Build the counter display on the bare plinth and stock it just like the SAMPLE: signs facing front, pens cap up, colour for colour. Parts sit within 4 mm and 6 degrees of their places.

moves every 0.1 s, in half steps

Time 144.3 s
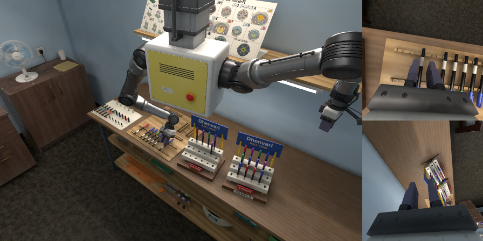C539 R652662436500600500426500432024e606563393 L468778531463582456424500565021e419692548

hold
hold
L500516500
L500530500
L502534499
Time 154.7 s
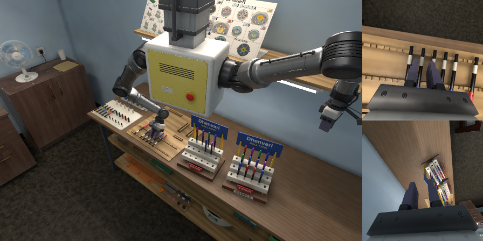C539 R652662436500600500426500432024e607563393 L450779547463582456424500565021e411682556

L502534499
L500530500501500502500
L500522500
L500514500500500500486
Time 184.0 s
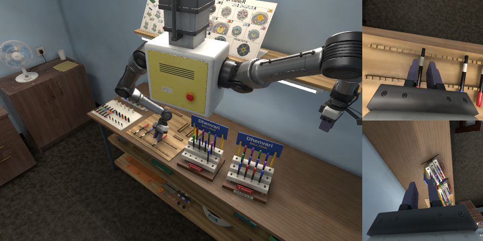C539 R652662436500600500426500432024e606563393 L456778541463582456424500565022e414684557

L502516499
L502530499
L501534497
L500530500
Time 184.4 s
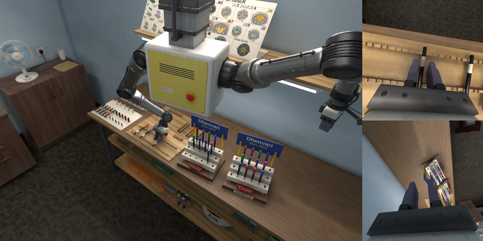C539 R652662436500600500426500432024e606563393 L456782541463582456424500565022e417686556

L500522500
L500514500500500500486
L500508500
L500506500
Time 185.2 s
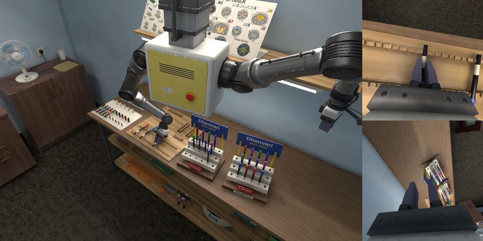C539 R652662436500600500426500432024e606563393 L456786541463582456424500565009e419688555

hold
L500500500500500500497
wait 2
L500482500
L503464496502500499500
L509448486506500495500
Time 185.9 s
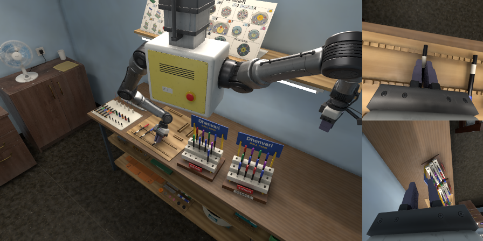C539 R652662436500600500426500432024e606563393 L457783541463582457424500565009e417686556

L520442469511500487500
L531454452519502481500
L540472443526502477500e475494482
L544480434527500474500
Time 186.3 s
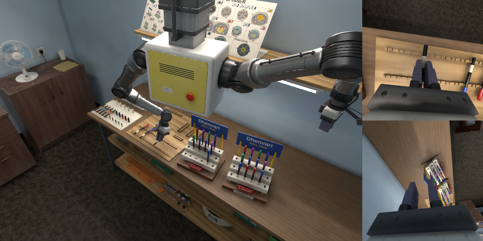C539 R652662436500600500426500432024e606563393 L463773532473591469425500566009e410683554

L545480436527500474500
L544480437527500474500
L545480438527502474500
L545480438527502474500
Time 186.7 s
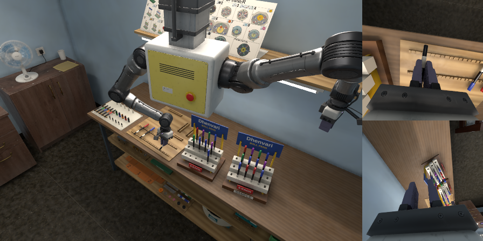C539 R652662436500600500426500432024e606563393 L472769519491599488425501566009e407685545

L546480437529502474500
L547480439529500474500
L549478443529500474500e508522442
L554480447527502474500
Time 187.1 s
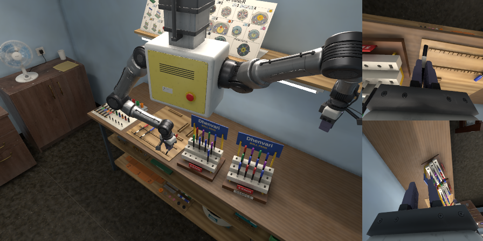C539 R652662436500600500426500432024e606563393 L482764506510599509426501567009e407690532

L559482453527502474500
L561484457529500474500
L566486461529500474500e534526444
L569488464529502474500e542526451
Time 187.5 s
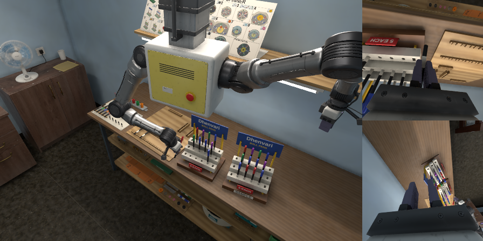C539 R652662436500600500426500432024e606563393 L495761497528592529426501567009e413695520

L574488468530502475500e547526453
L574488468528502476500
L575488470527502474500
L574486468527502474500
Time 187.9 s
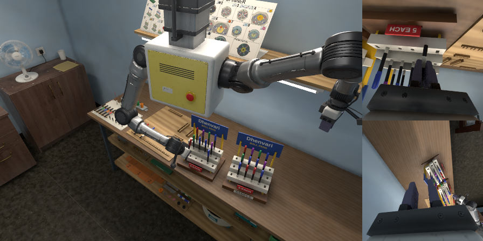C539 R652662436500600500426500432024e606563393 L511759490544577546427500569009e423700509

L575486470527500474500e561520461
L578492484525500478500e568520476
L577498500519502481500
L555510510511502490500
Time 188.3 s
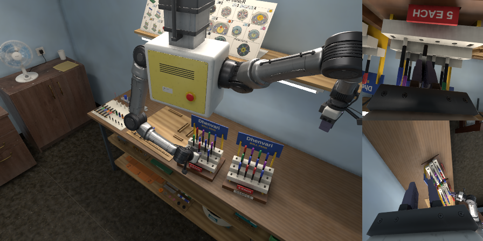C539 R652662436500600500426500432024e606563393 L527757487556559558428500569009e437704503

L525518509
L508516507500500500500
L502510504
hold
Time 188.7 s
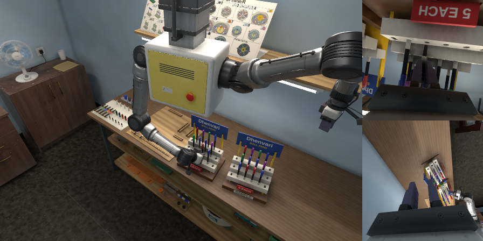C539 R652662436500600500426500432024e606563393 L531760488557557559428500569009e441705503

hold
hold
hold
L499510503
L499520503
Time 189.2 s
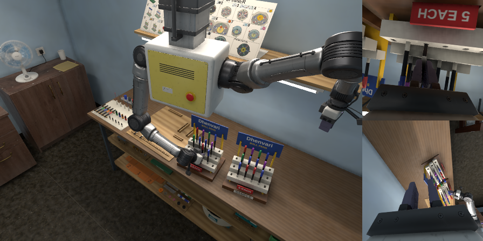C539 R652662436500600500426500432024e606563393 L531761488557558559428500569009e441705503

L501526502
L502528499
L500526500
L500520500
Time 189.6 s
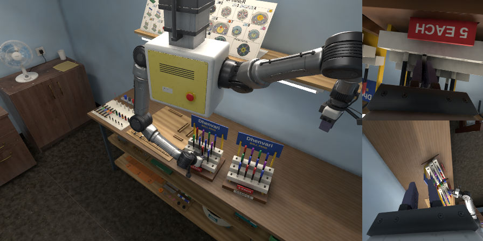C539 R652662436500600500426500432024e606563393 L531767488557557559428500569009e443706503

L499512498
L499508498500500500504
hold
hold
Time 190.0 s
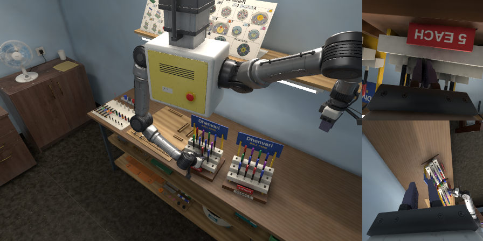C539 R652662436500600500426500432024e606563393 L531768488557557559428500569009e444706502

hold
hold
hold
L490494489500500500509
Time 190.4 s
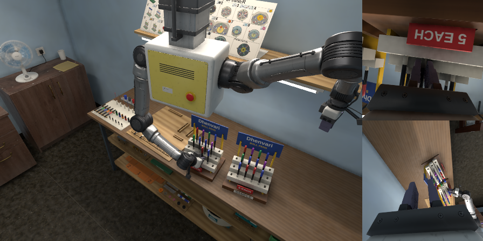C539 R652662436500600500426500432024e606563393 L530768488557557559428500569017e444706502

L475488477
L449482463496500502500
L431478466492500506500e446488496
L417484496485500515500e428484522
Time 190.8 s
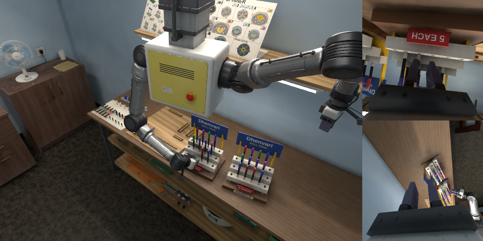C539 R652662436500600500426500432024e606563393 L519764481555562557428500569022e436704501

L411494533477498521500e418480545
L408500553473498526500e415474558
L408500553473500526500e420468562
L409500554473500526500e426464566
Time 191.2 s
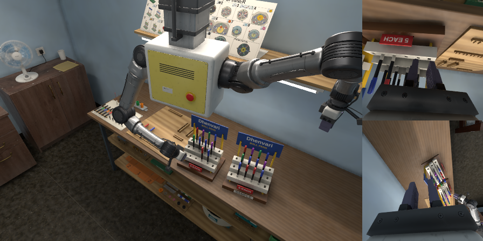C539 R652662436500600500426500432024e606563393 L499764491541580543427501569022e419698512

L409502559473498526500e432460569
L412504564473498526500e440458574
L416504569473498526500e446454578
L419506574472498524500e454452580
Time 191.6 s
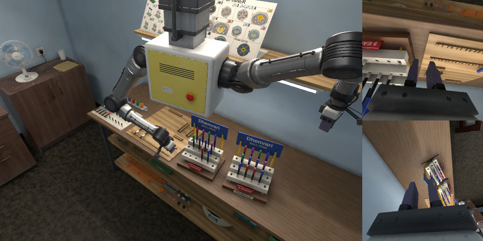C539 R652662436500600500426500432024e606563393 L481764505525594525426501567022e405689527

L421508577474498523500e461450581
L424510578476500524500e469448579
L427510581476500524500e476448576
L428510583474498523500e482446573
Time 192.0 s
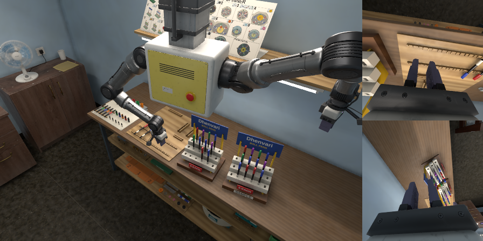C539 R652662436500600500426500432024e606563393 L465766522508599508426501567022e398678544

L427510581474498523500e486448568
L426510579475498522500
L426510579475500522500
L425508582474500525500
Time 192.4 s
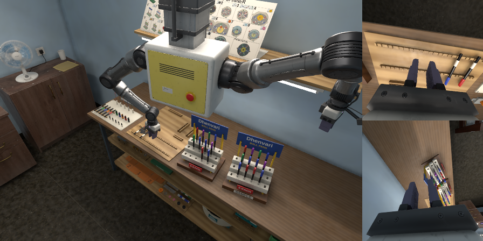C539 R652662436500600500426500432024e606563393 L449768539492599489425501566022e395667557

L428508583474498525500
L429508580475498522500
L429506580475498522500
L427506581474498525500
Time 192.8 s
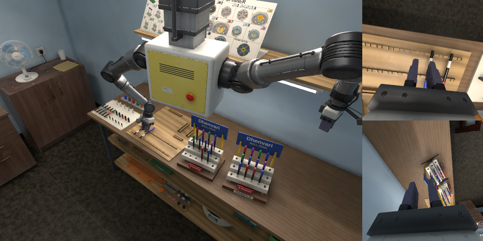C539 R652662436500600500426500432024e606563393 L434770557476593472424501565022e396661565

L429508580474500523500
L435514574477500521500
L443522564480500517500
L467530540488500511500
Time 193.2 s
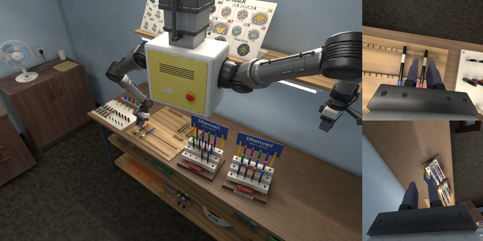C539 R652662436500600500426500432024e606563393 L420774572464583457424501565022e402664569

L486532516
L496522502499500503500
L497512499
hold
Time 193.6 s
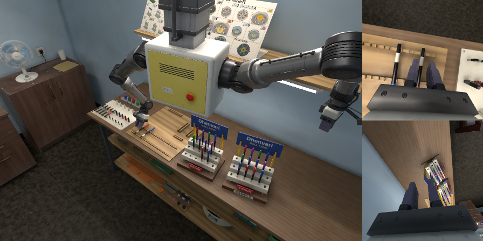C539 R652662436500600500426500432024e606563393 L419778573463582456424500564022e406668569

hold
L502500499
hold
L500502500
L502514499
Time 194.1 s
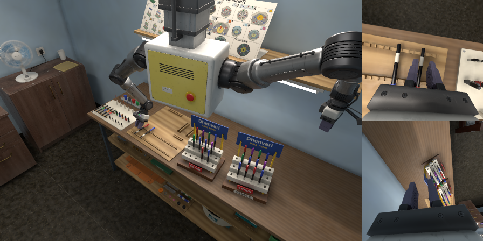C539 R652662436500600500426500432024e606563393 L419778573463582456424500565022e406668569

L502528499e521518501
L502534499
L500530500
L500522500
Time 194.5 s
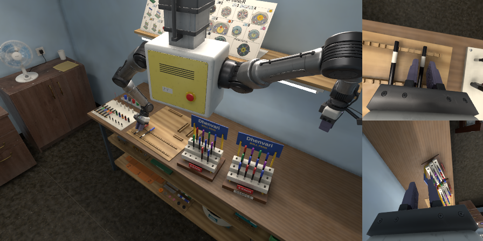C539 R652662436500600500426500432024e606563393 L420784572463582456424500564022e410673568

L500514500500500500486
L500508500
L499506498
hold
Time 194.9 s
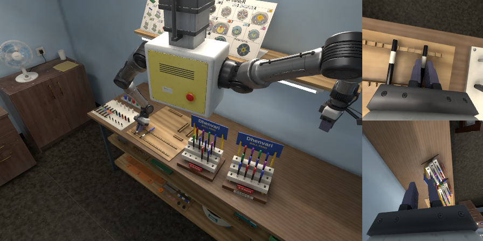C539 R652662436500600500426500432024e606563393 L420786572463582456424500564010e412675568

hold
hold
L500502500500500500497
hold
hold
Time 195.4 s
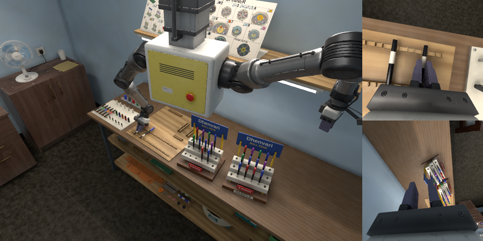C539 R652662436500600500426500432024e606563393 L420786572463582456424500564009e412675568

L500482500
L504464495502500499500
L518448482508500494500
L538444460514500488500
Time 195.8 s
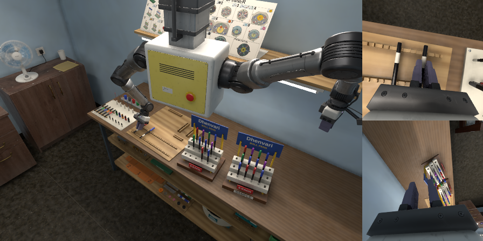C539 R652662436500600500426500432024e606563393 L421780571464584458424500565009e406669568

L557458436519502481500
L569478421522502477500
L577486415526500475500
L576486417526500475500
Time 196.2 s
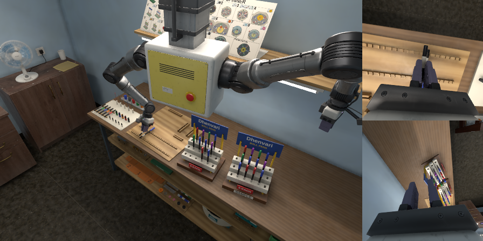C539 R652662436500600500426500432024e606563393 L435773556477594473424500566009e398664565

L578484416526500475500
L578486416527500474500e496524466
L578486416527500474500
L577484419527502474500
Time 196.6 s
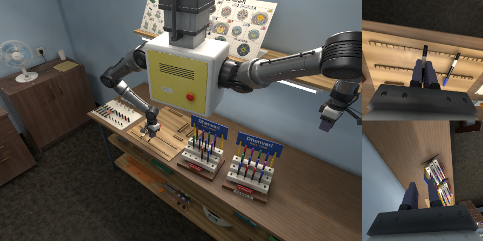C539 R652662436500600500426500432024e606563393 L452770538495600492425501566009e396668557

L578484416528502476500
L577484419528502476500
L579482418527500474500e517552433
L577482419527500474500e522552430
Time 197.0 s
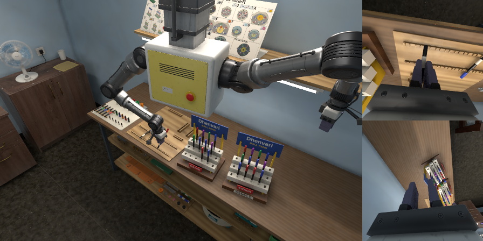C539 R652662436500600500426500432024e606563393 L468766521512599512426501567009e398679544

L580482420527502474500
L582482423527502474500
L584480431529502474500e539548419
L585482438531502473500e546546424
